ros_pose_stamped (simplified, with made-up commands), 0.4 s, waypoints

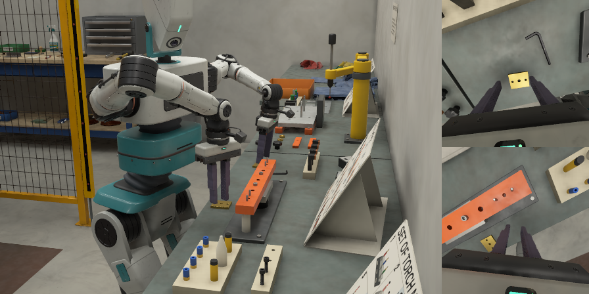R 341 -110 82, 0 0 -100, -31 -95 0, 30. L 187 427 34, -13 -2 -99, 20 -98 -1, 80. Base. Camera 1136 -1291 649, -53 80 -28, 83 55 -1
right_pose: {position: {x: 0.3412, y: -0.1098, z: 0.0821}, orientation: {x: 0.988, y: -0.155, z: 0.002, w: 0.000}}
right_gripper: {position: 0.0299}
left_pose: {position: {x: 0.1870, y: 0.4273, z: 0.0337}, orientation: {x: 0.993, y: 0.100, z: -0.067, w: 0.004}}
left_gripper: {position: 0.0797}
base: {forward: 0.0000, left: 0.0000, turn_left: 0.000}

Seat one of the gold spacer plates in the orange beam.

right_pose: {position: {x: 0.3413, y: -0.1098, z: 0.0820}, orientation: {x: 0.987, y: -0.158, z: 0.000, w: -0.001}}
left_pose: {position: {x: 0.1824, y: 0.4154, z: 0.0196}, orientation: {x: 0.986, y: 0.113, z: -0.120, w: 0.013}}
base: {forward: 0.0000, left: -0.0002, turn_left: 0.000}
